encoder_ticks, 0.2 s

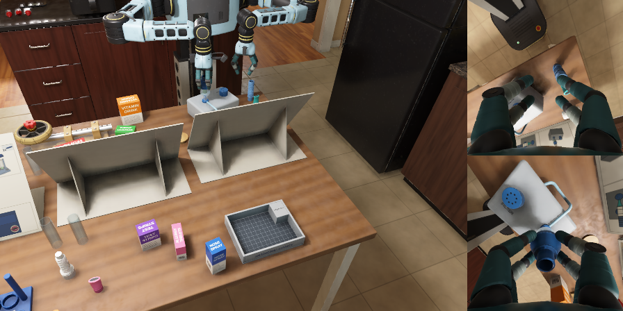R joints 88 46 -88 117 -91 91 -81, 412 -131 1024, 1 1 -100, 89 -46 0, 26, tips 19 -20 131, 19 23 130, -19 24 131, -19 -21 131. L joints 85 38 -88 127 -94 91 148, 341 78 1011, 0 0 -100, 52 86 0, 34, tips 19 25 131, 19 -25 131, -19 -25 131, -19 25 130. Torso joints 755. Base. Camera 1576 -543 1731, -68 32 -66, 40 91 3
3051,2569,1051,3378,1012,3078,1123,26,19,-20,131,19,23,130,-19,24,131,-19,-21,131,3020,2480,1046,3492,982,3086,3730,34,19,25,131,19,-25,131,-19,-25,131,-19,25,130,755,0,0,2048

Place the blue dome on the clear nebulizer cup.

3044,2571,1049,3380,1004,3068,1122,11,18,-6,126,22,1,122,-16,0,122,-16,2,122,3020,2480,1046,3492,982,3085,3729,34,18,26,131,19,-25,130,-19,-25,131,-19,25,130,755,0,0,2048
